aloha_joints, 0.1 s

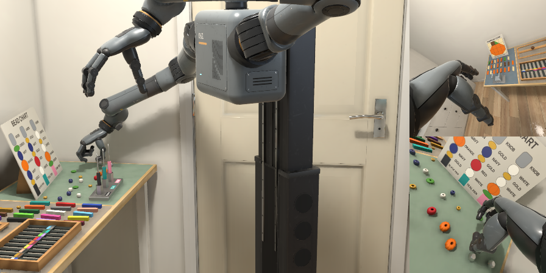R joints -15 62 1 62 106 -33 -49, 361 -697 44, 6 1 -100, 99 -11 6, 17, tips 17 23 108, 26 70 109, 6 44 75, -13 40 67. L joints 78 118 -65 128 -87 56 -143, 464 273 471, 6 -1 -100, -100 0 -6, 96, tips 17 13 122, 29 -106 123, 6 -107 125, -18 -107 121. Torso joints 803. Base. Camera 723 1417 639, -36 -90 -23, -93 38 -2
[1.366, 2.052, -1.135, 2.229, -1.523, 0.980, -2.499, 1.00, 0.017, 0.013, 0.122, 0.029, -0.106, 0.123, 0.006, -0.107, 0.125, -0.018, -0.107, 0.121, -0.266, 1.087, 0.019, 1.081, 1.844, -0.571, -0.861, 0.18, 0.017, 0.023, 0.108, 0.026, 0.070, 0.109, 0.006, 0.044, 0.075, -0.013, 0.040, 0.067, 0.803, 0.000, 0.000, 0.000]

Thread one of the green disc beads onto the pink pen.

[1.365, 2.052, -1.136, 2.229, -1.522, 0.979, -2.501, 1.00, 0.017, 0.013, 0.122, 0.029, -0.106, 0.123, 0.006, -0.107, 0.125, -0.018, -0.107, 0.121, -0.272, 1.173, -0.137, 1.164, 1.698, -0.383, -0.450, 0.18, 0.017, 0.023, 0.108, 0.026, 0.070, 0.109, 0.006, 0.044, 0.074, -0.013, 0.040, 0.067, 0.803, 0.000, 0.000, 0.000]
